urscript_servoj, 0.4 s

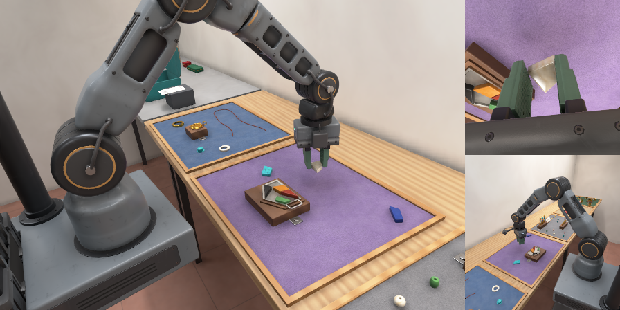R joints 10 36 99 0 45 -65, 528 -82 75, 0 0 -100, 82 -57 0, 27. Torso joints 532. Base. Camera 21 -557 477, 44 76 -47, 83 -55 -11
servoj([0.1723, 0.6244, 1.7331, -0.0063, 0.7839, -1.1380])
rq_move(181)
set_torso([0.532])
set_base([0.000, 0.000, 0.0000])

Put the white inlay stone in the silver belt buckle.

servoj([0.1492, 0.4978, 1.9477, -0.0002, 0.7003, -0.3798])
rq_move(191)
set_base([0.000, 0.000, 0.0004])
